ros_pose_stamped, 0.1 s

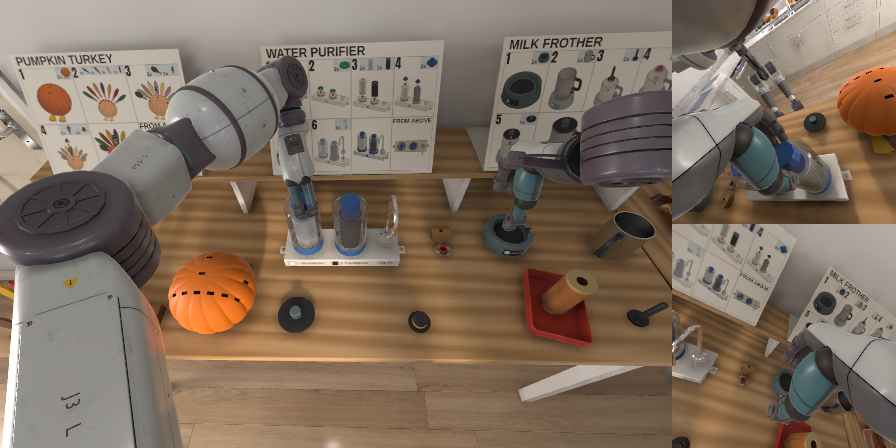R 543 -301 311, 0 0 -100, 87 -50 0, 75, tips 21 11 153, 30 106 155, 5 106 154. L 769 58 221, 1 -1 -100, 100 1 1, 58, tips 22 -19 153, 30 -97 154, 6 -98 154. Camera 272 104 741, 60 -15 -79, -30 -95 -4
right_pose: {position: {x: 0.5434, y: -0.3009, z: 0.3105}, orientation: {x: -0.865, y: -0.502, z: -0.001, w: 0.001}}
right_gripper: {position: 0.0747}
right_thumb: {thumb_x: 0.0211, thumb_y: 0.0106, thumb_z: 0.1531}
right_index: {index_x: 0.0298, index_y: 0.1056, index_z: 0.1545}
right_middle: {middle_x: 0.0054, middle_y: 0.1057, middle_z: 0.1542}
left_pose: {position: {x: 0.7690, y: 0.0584, z: 0.2207}, orientation: {x: 0.703, y: 0.711, z: -0.002, w: 0.006}}
left_gripper: {position: 0.0579}
left_thumb: {thumb_x: 0.0218, thumb_y: -0.0191, thumb_z: 0.1531}
left_index: {index_x: 0.0301, index_y: -0.0970, index_z: 0.1544}
left_middle: {middle_x: 0.0060, middle_y: -0.0978, middle_z: 0.1542}

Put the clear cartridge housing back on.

right_pose: {position: {x: 0.5434, y: -0.3004, z: 0.3106}, orientation: {x: -0.865, y: -0.502, z: -0.001, w: 0.000}}
right_gripper: {position: 0.0751}
right_thumb: {thumb_x: 0.0211, thumb_y: 0.0103, thumb_z: 0.1530}
right_index: {index_x: 0.0297, index_y: 0.1060, index_z: 0.1545}
right_middle: {middle_x: 0.0054, middle_y: 0.1058, middle_z: 0.1542}
left_pose: {position: {x: 0.7690, y: 0.0605, z: 0.2211}, orientation: {x: 0.537, y: 0.844, z: -0.002, w: 0.007}}
left_gripper: {position: 0.0567}
left_thumb: {thumb_x: 0.0213, thumb_y: -0.0195, thumb_z: 0.1531}
left_index: {index_x: 0.0302, index_y: -0.0971, index_z: 0.1540}
left_middle: {middle_x: 0.0058, middle_y: -0.0968, middle_z: 0.1542}
